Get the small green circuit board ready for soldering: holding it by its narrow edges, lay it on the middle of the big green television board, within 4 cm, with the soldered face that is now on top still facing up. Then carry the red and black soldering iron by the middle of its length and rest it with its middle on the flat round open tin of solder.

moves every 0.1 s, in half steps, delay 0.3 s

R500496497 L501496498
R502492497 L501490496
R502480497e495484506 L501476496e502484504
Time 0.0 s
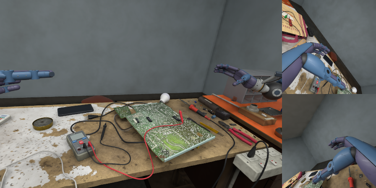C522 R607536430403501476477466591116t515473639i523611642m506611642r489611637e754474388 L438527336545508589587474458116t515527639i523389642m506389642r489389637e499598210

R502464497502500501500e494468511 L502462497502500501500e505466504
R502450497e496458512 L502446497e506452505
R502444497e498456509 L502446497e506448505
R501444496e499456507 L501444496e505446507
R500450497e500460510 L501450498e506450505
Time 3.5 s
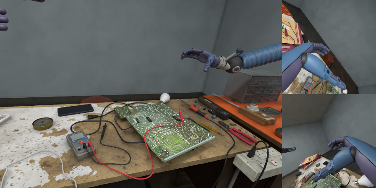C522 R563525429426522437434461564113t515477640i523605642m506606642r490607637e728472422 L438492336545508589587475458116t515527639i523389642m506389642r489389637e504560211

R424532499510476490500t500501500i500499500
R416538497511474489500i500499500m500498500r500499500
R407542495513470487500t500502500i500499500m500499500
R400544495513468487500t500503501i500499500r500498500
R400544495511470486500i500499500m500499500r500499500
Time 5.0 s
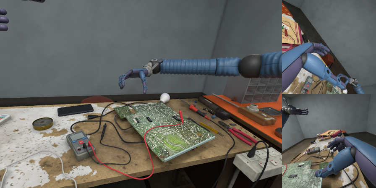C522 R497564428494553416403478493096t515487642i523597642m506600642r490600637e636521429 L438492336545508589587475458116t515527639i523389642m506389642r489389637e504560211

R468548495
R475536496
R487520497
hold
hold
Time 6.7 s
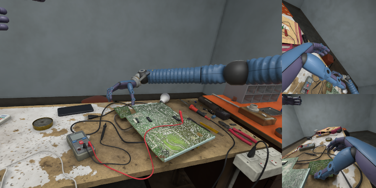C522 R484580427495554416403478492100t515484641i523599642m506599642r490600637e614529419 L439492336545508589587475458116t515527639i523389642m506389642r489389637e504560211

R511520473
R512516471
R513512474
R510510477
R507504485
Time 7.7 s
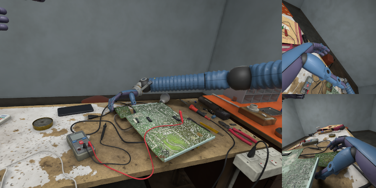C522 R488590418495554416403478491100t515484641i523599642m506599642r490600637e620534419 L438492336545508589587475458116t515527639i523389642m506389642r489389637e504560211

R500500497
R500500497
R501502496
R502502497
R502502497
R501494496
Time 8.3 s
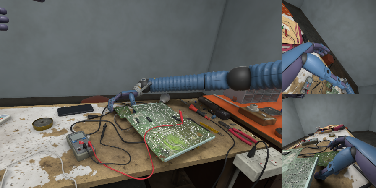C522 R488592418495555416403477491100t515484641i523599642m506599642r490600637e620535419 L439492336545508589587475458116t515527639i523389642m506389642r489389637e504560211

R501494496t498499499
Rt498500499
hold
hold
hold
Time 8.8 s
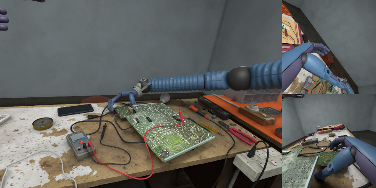C522 R488592418495555417403478491100t516484641i523599642m506599642r490600637e620535419 L439492336545508589587475458116t515527639i523389642m506389642r489389637e504560211

R501498498
R501502498t499503503i500499500m500498500r500498500
Rt499508501i500495500m500495500r500494500
Rt498512500i500492500m500492500r500491500
Rt497514500i500490500m500490500r500490500
Rt498506499i500489500m500489500r500490500
Rt498504500i500489500m500489500r500489500
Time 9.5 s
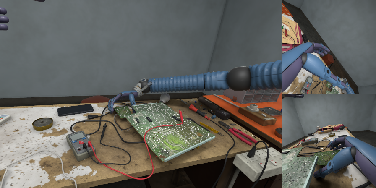C522 R488592418495555416403478491096t517486643i523597642m506597642r490598637e619535418 L439492336545508589587475458116t515527639i523389642m506389642r489389637e504560211

Ri500489500m500489500r500489500
R501498496t498502498i500494500m500490500r500490500
Rt498496499i500499500m500499500r499500500
Rt498509503i500495499m501494498r500499500
Rt499519505i499490498m501492498r500497500
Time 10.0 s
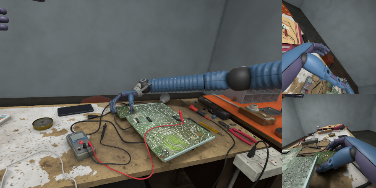C522 R488592418495555417403478491073t517494644i523581642m506583643r490582637e619535418 L439492336545508589587475458116t515527639i523389642m506389642r489389637e504560211

Rt499526504i499487498m500491498
hold
hold
Rr500497500
hold
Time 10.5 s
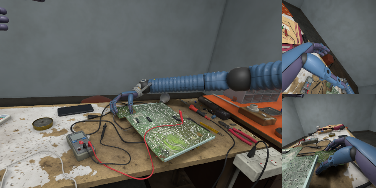C522 R488592418495555417403478491071t517494643i523577642m505583643r490582637e620535418 L439492336545508589587475458116t515527639i523389642m506389642r489389637e504560211

hold
R492486504
R483472512
R479458517
R482454516
R484442513
R491432508
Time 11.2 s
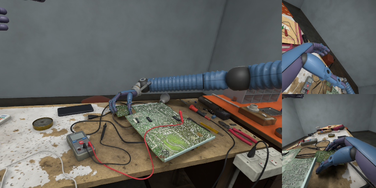C522 R486590419495555416403477491070t517495643i523577642m505584643r490583638e617534418 L439492336545508589587475458116t515527639i523389642m506389642r489389637e504560211

R497428498
R504432485
R516450457
R530466432500498500500
R540482417
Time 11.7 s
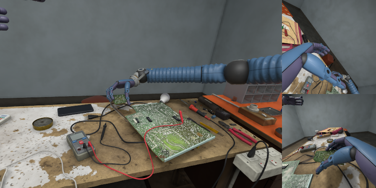C522 R482576423495555417403478491070t517495643i523577642m505584643r490583638e616527420 L439492336545508589587475458116t515527639i523389642m506389642r489389637e504560211

R542488414500496500500
R550494417
R556494422500496500500
R569496435
R579496445498496499500
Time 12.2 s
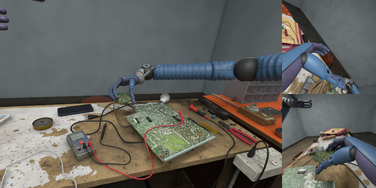C522 R490569406497555417403478489070t517495643i523577642m505584643r490583638e631525427 L439492336545508589587475458116t515527639i523389642m506389642r489389637e504560211

R588498462498496499500
R593500476499496502500
R594502487499496502500
R593504492500496500500
R579508493500496500500
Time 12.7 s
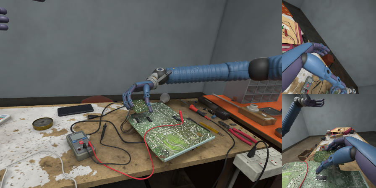C522 R508569390499555417403478486070t517495643i523577642m505584643r490583638e651524431 L439492336545508589587475458116t515527639i523389642m506389642r489389637e504560211

R561510494
R539516495498498499500
R520520498
R508522499
R504518498
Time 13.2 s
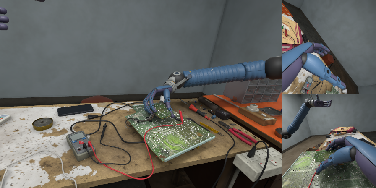C522 R530571388501555417404477484070t517495643i523577642m505584643r490583638e670521433 L439492336545508589587475458116t515527639i523389642m506389642r489389637e504560211

R502508497
hold
hold
R500498497
hold
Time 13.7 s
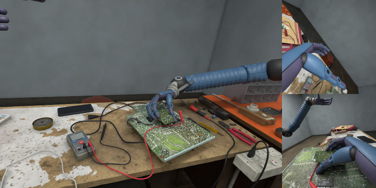C522 R533577388501555416404478484070t517495643i523577642m505584643r490583638e671522432 L439492336545508589587475458116t515527639i523389642m506389642r489389637e504560211

Rr500497499
Rt498513504i499496499m501495498r500501500
Rt498500502i499509500m501505499r500508500
Rt499495500i500518500m501512499r500511500
Rt498488496i500520500m502513499r500511500
Rt497487494i500516499m502511499r500507500
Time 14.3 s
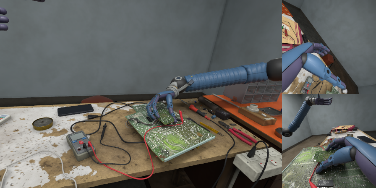C522 R533577388502555416404478484069t517497645i523578642m505584643r490585637e671522432 L439492336545508589587475458116t515527639i523389642m506389642r489389637e504560211

Rt496486493m501507500
Rt497494496i500501500m500501500
R501496498t498500498i500498500r500501500
R501490498t496496496i500499500m500499500r500503500
R501482496t496499496i500499500m500499500r500501500
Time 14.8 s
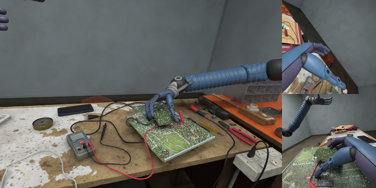C522 R533577388502555416404478484102t516484640i523600642m507600642r490597638e671522432 L438492336545508589587475458116t515527639i523389642m506389642r489389637e504560211

R498470496t497494499i500503500m500503500r500504500
R498462496t501503503i500499501m500499501r500499500
R498452496502500501500t502500503i500503500m500503500r500503500
R500444497506500502500t502502503i500503500m500503500r500503500
R504432498516498505500
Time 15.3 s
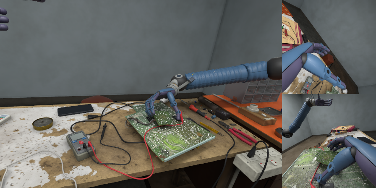C522 R532573388502555416404478484105t513480638i523600642m506600642r490601638e671521433 L439492336545508589587475458116t515527639i523389642m506389642r489389637e504560211

R512426504525498507500t500502501i500498500m500498500r500498500
R526438518529498508500t500501500i500498500m500498500r500498500
R542460533531498509500t500501500r500499500
R554478545533498510500t500501500i500499500r500498500
R559488551534498509500t500505501i500496500m500498500r500495500
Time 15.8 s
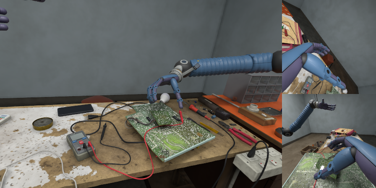C522 R534558389500565424405477480104t515482642i523601642m506601642r490602638e675512435 L439492336545508589587475458116t515527639i523389642m506389642r489389637e504560211

R559494551534498509500t500501500i500498500r500499500
R559496551535498510500t500503499i500496500m500495500r500498500
R557496550535498510500t500502499i500495500m500495500r500496500
R556494549535498510500t500503502i500494500m500495500
R556496549535498510500t500504501i500495500m500495500r500495500
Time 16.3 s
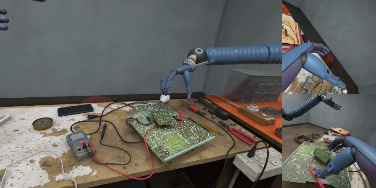C522 R548556403495585447407476471098t515485642i523598642m506599642r490599638e690501435 L439492336545508589587475458116t515527639i523389642m506389642r489389637e504560211

R557496547535498510500t500506503i500498500m500499500r500495500
R557496547535498510500t500512504i500494500m500497500
R555498546535498510500t500500499i500497500r500498500
R555500546535498510500t500500497i500496500m500495500r500497500
R555502546535498510500t500500496i500497500m500495500r500495500
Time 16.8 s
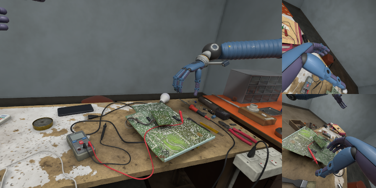C522 R562556419486596477410478462085t515491644i523591642m506592642r490591638e707492431 L439492336545508589587475458116t515527639i523389642m506389642r489389637e504560211

R553506542535498510500i500496500m500495500
R552516541537500508500t500504500i500495500m500495500r500495500
R547526537535500507500t500505501i500496500m500495500r500496500
R544534535534498509500t500505501i500496500m500495500r500495500
R539546531533498510500t500505501i500496500m500495500r500496500
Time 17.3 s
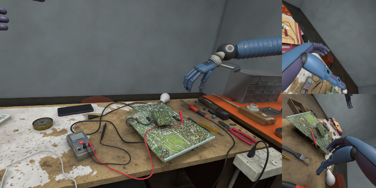C522 R576558433478597508412483455076t515495642i523585642m506586642r490586638e723482425 L439492336545508589587475458116t515527639i523389642m506389642r489389637e504560211

R538554530533498510500t500505501i500496500m500495500r500495500
R533562523532498508500t500505501i500496500m500496500r500496500e508500496
R528564519529498508500t500505500i500496500m500496500r500496500e503508500
R520552513521498506500t500504500
R515538507515500504500m500499500
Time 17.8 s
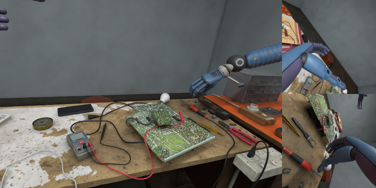C522 R586570444470588536414491450061t515502643i523578642m506578642r490579638e731476420 L439492336545508589587475458116t515527639i523389642m506389642r489389637e504560211

R507516501t500508501i500495499m500497499
R504502498t499500500i501500500m499500500
R501496498i500501500m500501500
hold
Rm500501500
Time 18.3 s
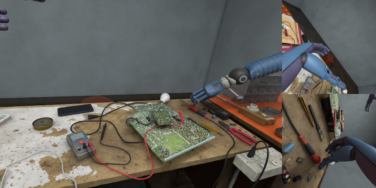C522 R590581447466581548415495448048t515510644i523573642m506574642r490576638e732477420 L439492336545508589587475458116t515527639i523389642m506389642r489389637e504560211

hold
R497506500t500502500i500499500
R493524505t500506501i500497500m500499500
R490538510502498501500t500501500i500500501m501500500r500499500
R490544510i500500501m500498500
R493540509t500499500i501500500m500500501r500498500
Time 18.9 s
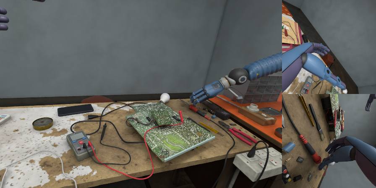C522 R589582448466581548415495448051t515509644i523574642m506575642r490576638e731477420 L439492336545508589587475458116t515527639i523389642m506389642r489389637e504560211

R496532505t500499500i500499500m500498501
R497520500m500499500
hold
hold
R501498496
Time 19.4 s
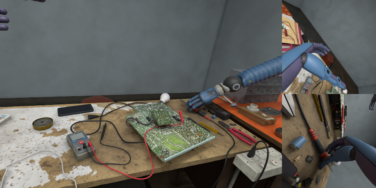C522 R587593451465581548415495447049t515510644i523573642m506574643r490574638e726482424 L439492336545508589587475458116t515527639i523389642m506389642r489389637e504560211

Rt500503500i500496500m500496500r500496500
Rt500504500i500494500m500495500r500495500
Rt500505500m500495500r500495500
Rt500505500i500494499m500495500r500495500
Rt500505500i500494499m500495500r500495500
Rt500505500m500495500r500495500
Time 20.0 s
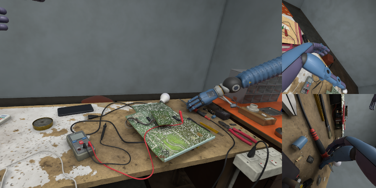C522 R587594451465580548415495447044t515512644i523571643m506570642r490570638e725483424 L439492336545508589587475458116t515527639i523389642m506389642r489389637e504560211

Rt501500500i500496500m500499500r500495500
Rt500499500i501496501r500495500
Rm500501500r500495500
Ri500495500r500495500
Ri500494500r500499500
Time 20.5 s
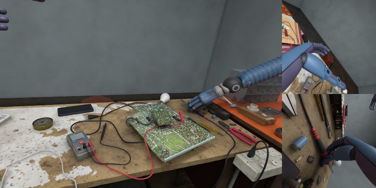C522 R587594451465581548415495447031t515518644i522563642m506565643r490563638e725483424 L439492336545508589587475458116t515527639i523389642m506389642r489389637e504560211

Ri500494500
Ri500494500
Ri500494499
Rt500501500i500498499m500499499r500499499
Rt500512501i499494497m500496499r500498499
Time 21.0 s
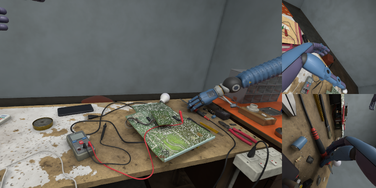C522 R587593451465580548415494447031t515516644i523558643m506566642r490559638e725483424 L439492336545508589587475458116t515527639i523389642m506389642r489389637e504560211

Rt501525501i498488495m500493498r500497499
Rt502533499i498484493m500492497r500496499
R500488497r500495498
R500472497i497483493m500493497r500494498
R500446497t501525499i497486494
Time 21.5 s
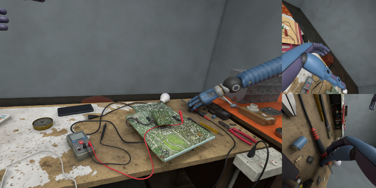C522 R587593451465580548415494447026t514519645i523556642m506563642r490559638e725483424 L439492336545508589587475458116t515527639i523389642m506389642r489389637e504560211

R501424496t501519499i498489495m500495498r500495498
R502424494t501521499i498488495
R499440494t501524498i498486494m500494498r500495498
R498462496t502528499i497485494
Rt502530498i497484493m500493498
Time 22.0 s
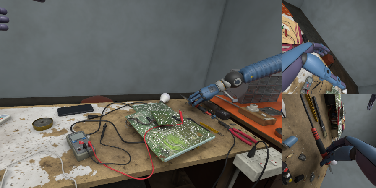C522 R588584451465581548415495447024t515520645i523555642m506563641r489559638e728479422 L439492336545508589587475458116t515527639i523389642m506389642r489389637e504560211

R500492497r501494498
hold
hold
hold
Rt501528499
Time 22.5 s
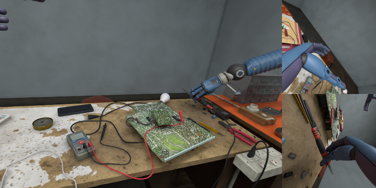C522 R587576451465581548415495447024t515521645i523555642m506563642r489559638e731476421 L438492336545508589587475458116t515527639i523389642m506389642r489389637e504560211

R499496494
hold
hold
hold
hold
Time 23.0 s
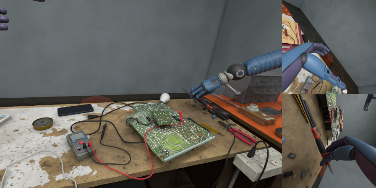C522 R587576451465580548415495447023t515521645i523555642m506563642r490559638e731476421 L439492336545508589587475458116t515527639i523389642m506389642r489389637e504560211

hold
hold
R492478494
R485458490500498500500
R473432486
R462416480500496500500
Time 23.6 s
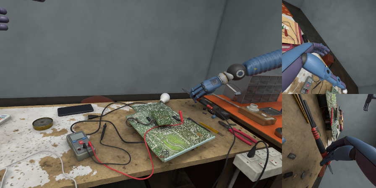C522 R587576451465580548415495447023t515521645i523555642m506563642r490559638e731476421 L439492336545508589587475458116t515527639i523389642m506389642r489389637e504560211

R448408472500496500500
R437412463500494500500
R425424456500494500500
R417440447500494500500
R410458440500494500500
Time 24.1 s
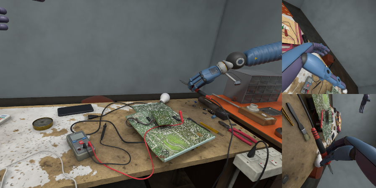C522 R579560447464580547417495445023t515521645i523555642m506563642r490559638e730476421 L439492336545508589587475458116t515527639i523389642m506389642r489389637e504560211

R408472436500494500500
R408484433499494502500
R408490433499494502500e402552530
R409496431500494500500e402550527
R408494430500494500500e393550523
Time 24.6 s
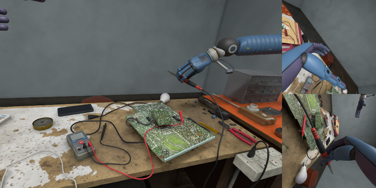C522 R557547434462581545420495441023t515521645i523555642m506563642r490559638e715487429 L439492336545508589587475458116t515527639i523389642m506389642r489389637e504560211

R409496431500494500500e392550517
R409496431e390544513
R408496433502494501500
R408496433502494501500
R407494434499494502500t500528498i497485493
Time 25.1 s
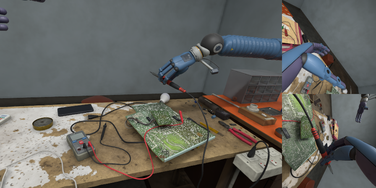C522 R532546417460581543423495436023t515521645i523555642m506563642r490559638e689500435 L438492336545508589587475458116t515527639i523389642m506389642r489389637e504560211

R404494437499494502500e385534491
R402496443500494500500e383528487
R400494447500494500500e384524483
R397496452500494500500e388524478
R394494460502494501500e387520472
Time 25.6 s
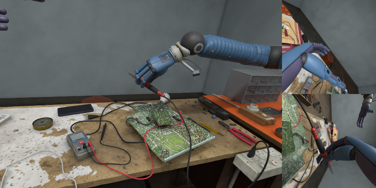C522 R506546400457581540426495433024t515520645i522556642m506563642r490559638e660510436 L438492336545508589587475458116t515527639i523389642m506389642r489389637e504560211

R394496467502494501500e391516468
R393496472499494502500e393512464
R390494478499494502500e394506460
R388496483502494501500e395504456
R388492491502494501500e397500452
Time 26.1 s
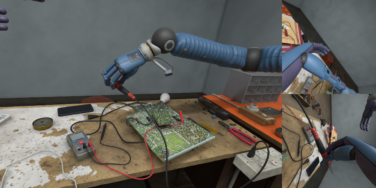C522 R478546389455581539430495429024t514520645i522556642m506563642r490559638e630515430 L438492336545508589587475458116t515527639i523389642m506389642r489389637e504560211

R388496496500494500500e398498448
R389496499e398498442
R389496502500496503500e395496436
R389502502500496503500
R394508503500496503500
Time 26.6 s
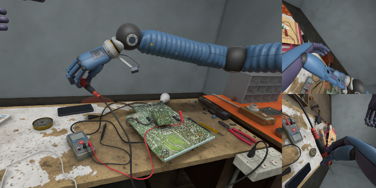C522 R448547386453581536434495425024t514520645i522556642m506563642r490559638e604514419 L438492336545508589587475458116t515527639i523389642m506389642r489389637e504560211

R406530500502496501500
R422548499502496501500
R444564500i498485494r500493497
R464574500
R482580501
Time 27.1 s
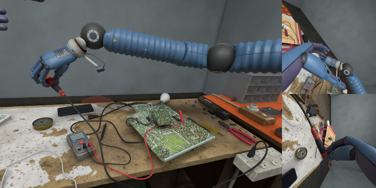C522 R420550386452581534437495423024t514520645i522556642m506563642r490559638e579514401 L438492336545508589587475458116t515527639i523389642m506389642r489389637e504560211

R491582498
R497582500
R498578499
R500558500
R500536497
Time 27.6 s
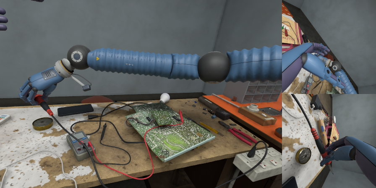C522 R409570386451581533438495422024t514520645i523555643m506563642r489559638e570521388 L438492335545508589587475458116t515527639i523389642m506389642r489389637e504560211

R501514498
hold
hold
hold
hold
